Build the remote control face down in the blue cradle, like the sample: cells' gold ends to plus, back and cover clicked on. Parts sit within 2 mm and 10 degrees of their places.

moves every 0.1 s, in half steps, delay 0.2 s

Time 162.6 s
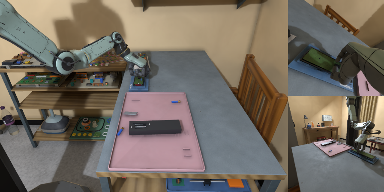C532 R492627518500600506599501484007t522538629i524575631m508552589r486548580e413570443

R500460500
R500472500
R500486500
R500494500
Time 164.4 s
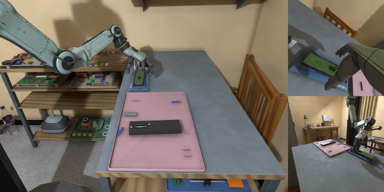C532 R492618518500600506599501484115t520488648i530623650m508625650r486549580e414570444

R505486466500486500500t500511500i500492499m500490500
R509492440500472500500t500510500m500490500
R512498413498462501500t500504500i500494499m500490500
R515500395498454501500t500505500m500495500
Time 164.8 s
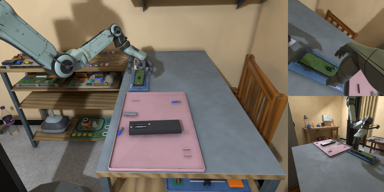C532 R493616513500600505600501492093t520500649i531613650m508613650r486549580e413572440

R515500391500450500500t500504500i500495500m500496500
R516500393499452498500t500501500i500499500m500499500
R517500395497452499500t500508500i500496500m500495499r500500498
R515502397497454499500t500501500i500498500m500499500r501500500
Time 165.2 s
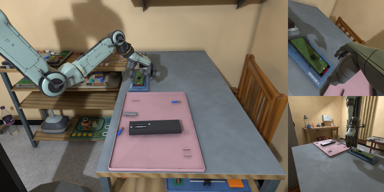C532 R496616490499600504596500527081t520506649i531607650m508606650r486549580e409582421

R516500399499454498500t500508500i500495500m500496500r500500499
R514500398499454498500t500497500i500499500m500502500r500500501
R514502398497454499500
R515502395498452501500
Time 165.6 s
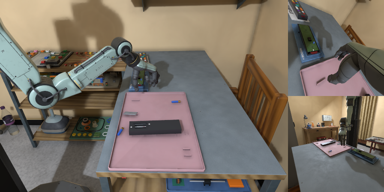C532 R500616467499600503581499559072t520511649i531604650m508602650r487549579e406586408

R518500392498450501500i500501500
R519500388499448498500
R517500384499448498500
R517500382498448501500
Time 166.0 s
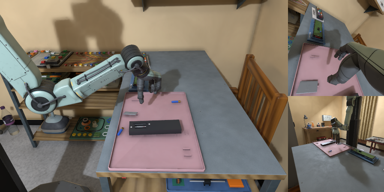C532 R503616444499600502553498585078t520508649i531604650m508605649r487549580e410586399

R517502384498448501500
R516514399498452501500
R514526417498460501500
R508528444498474501500
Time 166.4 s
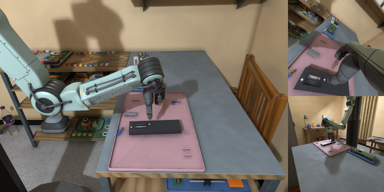C532 R507616418501600503517497599078t520507649i531604650m508605649r487549580e422581391

R503522472498488501500
R499514492
hold
hold
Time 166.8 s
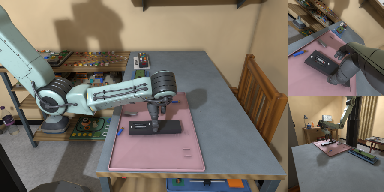C532 R508622408500600503500497600078t520507649i531604650m508605649r487549580e429578386

hold
hold
R501506502497498499500
R501512502
R501516502500498500500
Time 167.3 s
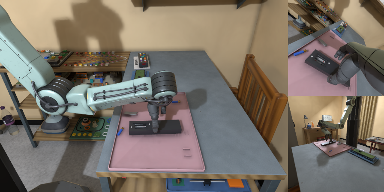C532 R509622408500600502500498600078t520507649i531604650m508605649r487549580e429577386

R501520502
R500520500
R498520501
R500514500
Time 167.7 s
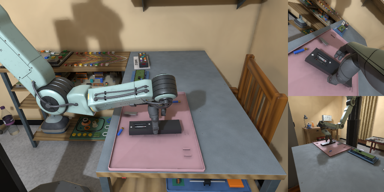C532 R509626408500600502499498600078t520507649i531604650m508605649r487549580e429577387

R500510500
R500506500
R500504500t500501500i500498500m500498500
R500502500t500504500i500495500m500495500
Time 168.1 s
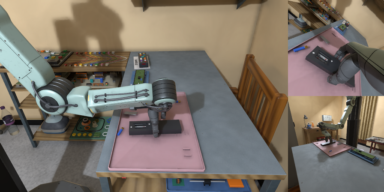C532 R509629408500600502499498600078t520507649i531604650m508605649r487549580e429578387

Ri500495500
Rt500504500i500495500m500495500
Rt500504500i500495500m500495500
Rt500504500i500495500m500495500
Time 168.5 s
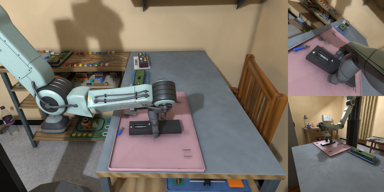C532 R509630408500600502499498600071t520510649i531600650m508601649r487549580e429578387

Rt500504500i500495500m500495500
Rt500504500i500495500m501495500
Rt500504500i500495500m501496500
Rt499500500i500499500m500501500
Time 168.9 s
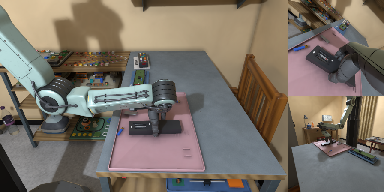C532 R509630408500600502499498600062t520514649i531595650m508596650r487549580e429578387

Rt500512499i500495499m500496499r500500499
Rt501524496i499490498m499490497r500500496
R500498500t503533493i499485497m499485496
R498486507500504500500r500500496
